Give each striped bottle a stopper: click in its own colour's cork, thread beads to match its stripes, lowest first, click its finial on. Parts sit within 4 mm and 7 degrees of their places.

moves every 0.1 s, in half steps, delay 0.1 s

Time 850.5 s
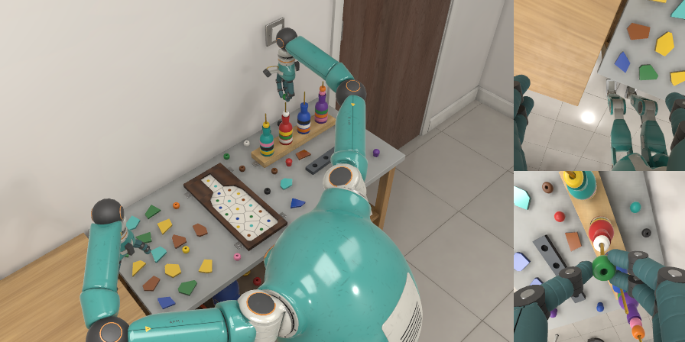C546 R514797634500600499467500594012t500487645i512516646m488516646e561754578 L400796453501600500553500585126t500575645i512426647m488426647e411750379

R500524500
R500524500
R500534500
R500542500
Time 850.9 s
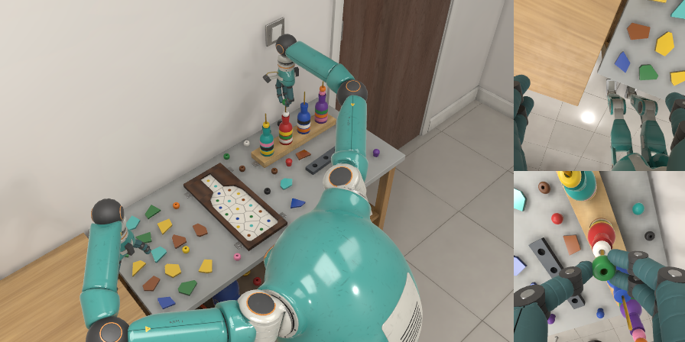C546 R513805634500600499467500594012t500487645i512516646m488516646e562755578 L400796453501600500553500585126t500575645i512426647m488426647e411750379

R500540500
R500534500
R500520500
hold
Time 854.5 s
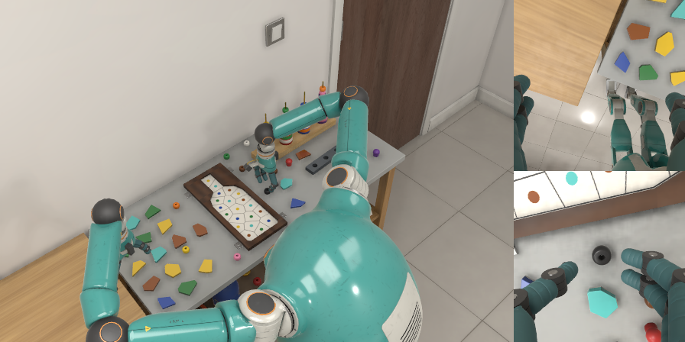C546 R494848572500600500450500587042t500470645i512529646m488529647e563762579 L400796453501600500553500585126t500575645i512426647m488426647e411750379

R500506500
hold
hold
R502508500t500504500i500496500m500495500e494494499
R502514500t500505500m500494500e496500501
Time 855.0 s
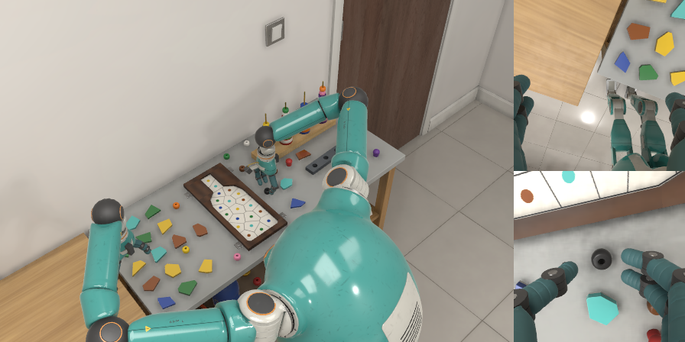C546 R494849572500600500450500587040t500471645i512528646m488528647e563762579 L400796453501600500553500585126t500575645i512426647m488426647e411750379

R502518500t500505500i500495500m500494500e496506501
R504522501t500505500i500496500m500494500
R500520500t500505500i500496500m500494500
R500516500t500505500i500496500m500494500
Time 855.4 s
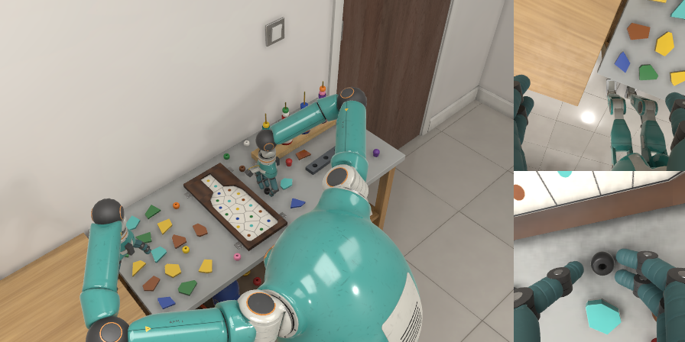C546 R494854572500600500450500587027t500477645i512523646m488521647e562763580 L400796453501600500553500585126t500575645i512426647m488426647e411750379

R500510500t500505500i500496500m500494500
Rt500505500i500496500m500494500
Rt500505500i500496500m500494500
Rt500505500i500496500m500494500
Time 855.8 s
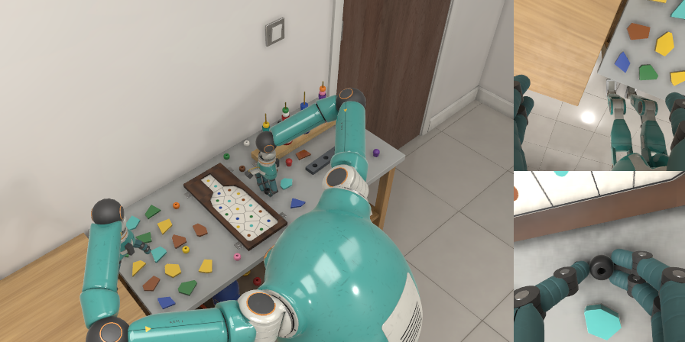C546 R494854572499600500450500587018t500483645i512519646m488516647e561763580 L400796453501600500553500585126t500575645i512426647m488426647e411750379

Rt500499500i500496500m500494500
Rt500502499i500499500m500497499
R502500499t500508497i500496498m500494497
R502494499t500514495i500493497m500492496
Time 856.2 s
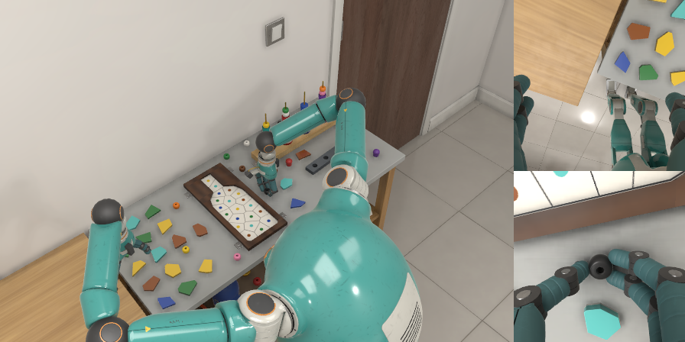C546 R494854572500600500450500587015t500483645i512517646m488514647e562763580 L400796453501600500553500585126t500575645i512426647m488426647e411750379

R500476500t500514494i500492497m500491496
R500454500t500508497i500495499m500493498
R501428504500498500500
R502410511i500495498m500492497
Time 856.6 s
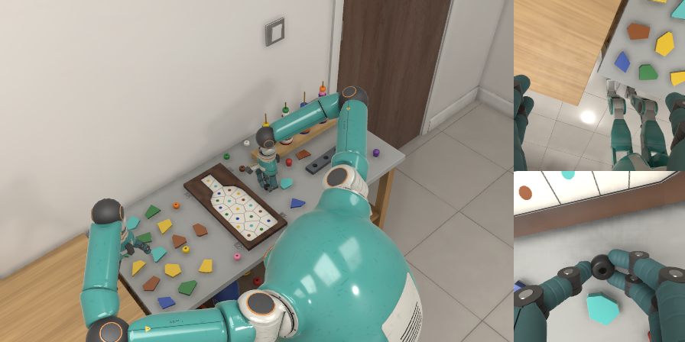C546 R495847572500600500450500587013t500486645i512517646m488514647e563761579 L400796453501600500553500585126t500575645i512426647m488426647e411750379

R501404521500496500500i500494498
R501404531500494500500t500508497i500493498m500491497
R501408541498492500500t500510496i500493497m500490496
R501414549499488498500t500511495i500492497m500489496
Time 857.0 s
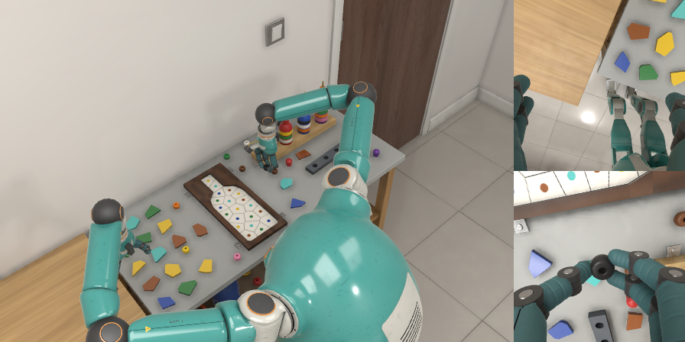C546 R495826578499600500447500585012t500486645i512516646m488514647e568755577 L400796453501600500553500585126t500575645i512426647m488426647e411750379

R501420558500486498500
R501426566500486500500
R502434572500486500500
R502440579502484500500
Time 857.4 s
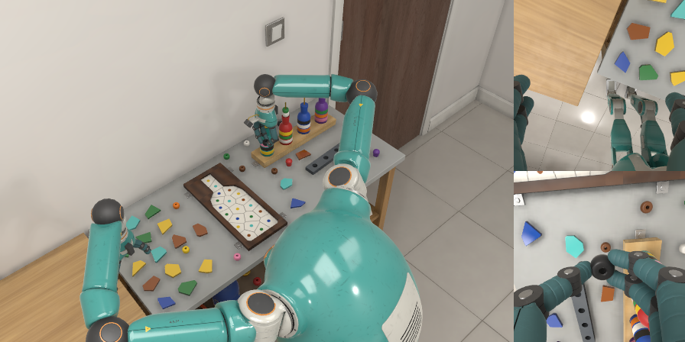C546 R495809592500600499439501579012t500486645i512516646m488514647e568753576 L400796453501600500553500585126t500575645i512426647m488426647e411750379

R502442581502482500500
R502444581500482500500e464492506
R502446581500482498500
R501452576502484499500
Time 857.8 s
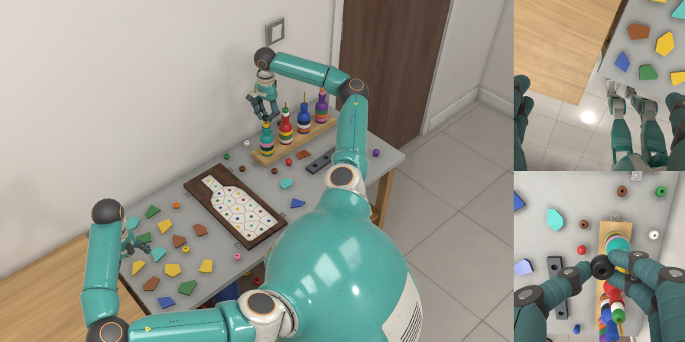C546 R495794612500600499427501569012t500486645i512516646m488514647e560752578 L400796453501600500553500585126t500575645i512426647m488426647e411750379

R500484553502488500500
R501512531502494500500
R503516515
hold
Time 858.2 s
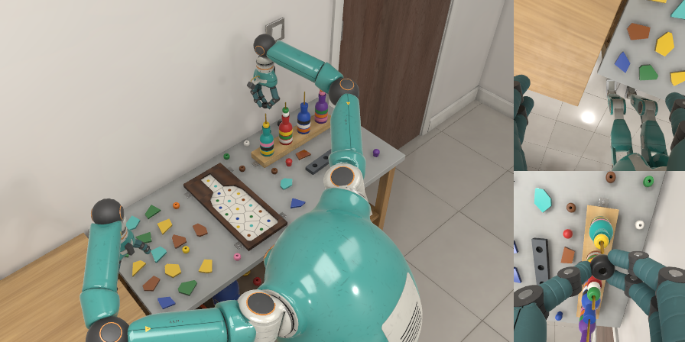C546 R495793620500600499424500565012t500486645i512516646m488514647e555753579 L400796453501600500553500585126t500575645i512426647m488426647e411750379

hold
hold
hold
R498514500
